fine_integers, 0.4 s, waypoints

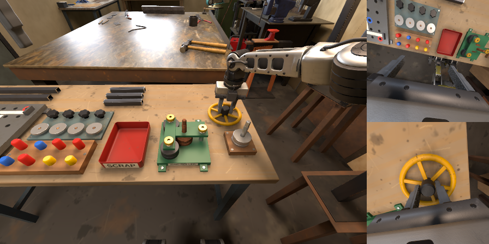R 588 -178 827, 0 0 -100, -10 -100 0, 37. L 395 336 1154, 0 0 -100, 0 -100 0, 110. Base. Head 0 46. Camera 121 0 1232, 70 0 -72, 0 -100 0
58792,-17823,82735,-31374,1563,11,3703,39511,33554,115382,-31413,-5,7,11000,0,0,0,-4,7980

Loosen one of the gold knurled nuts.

58818,-17805,83131,-31372,1566,-7,4993,39481,33256,115134,-31410,475,5,11000,1,-2,-4,10,7951
